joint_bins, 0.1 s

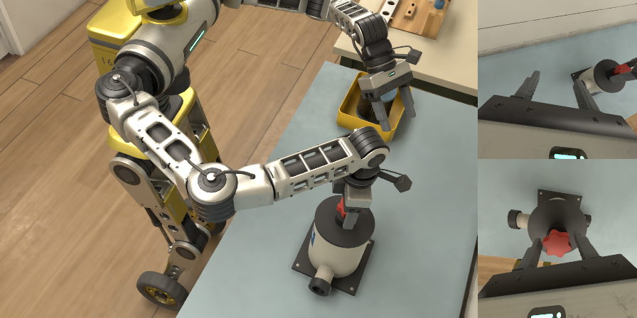R joints 88 31 -84 74 -93 94 -154, 539 -178 210, 0 0 -100, 29 -96 0, 63. L joints 73 28 -59 93 -121 74 23, 584 48 286, 55 -38 -74, -57 -82 0, 66. Torso joints 449. Base. Camera 539 -800 1114, -23 57 -78, 93 38 0

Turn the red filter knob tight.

128 128 128 128 128 128 128 145 128 128 128 128 128 128 128 154 128 128 128 128
